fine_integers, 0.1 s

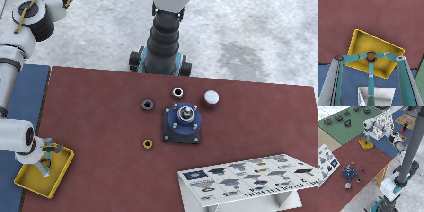R 748 -296 49, 0 0 -100, 95 -30 0, 30, tips 0 -21 198, 19 11 199, -18 11 198. Base. Camera 942 42 1116, -42 0 -91, -19 98 9
74807,-29563,4902,25352,18506,-45,3015,0,-2123,19845,1916,1144,19907,-1800,1056,19834,0,0,0

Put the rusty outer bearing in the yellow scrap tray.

74788,-29549,3199,25343,18530,-15,2700,0,741,18839,-1736,-1243,18057,1650,-1274,18042,0,-12,1
